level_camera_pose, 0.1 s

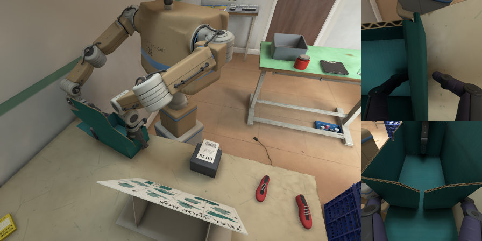R -429 692 653, 70 59 -41, -51 0 -86, 126, tips 0 -80 143, 0 79 143. L -242 710 541, -5 100 8, 85 9 -53, 39, tips 0 28 138, 0 -28 142. Base. Camera 735, -2 70 71, 100 3 0
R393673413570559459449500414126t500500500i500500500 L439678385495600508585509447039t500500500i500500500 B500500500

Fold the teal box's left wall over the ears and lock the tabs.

Rt500511504i500484506 L440679385499600506585504447024i500505499
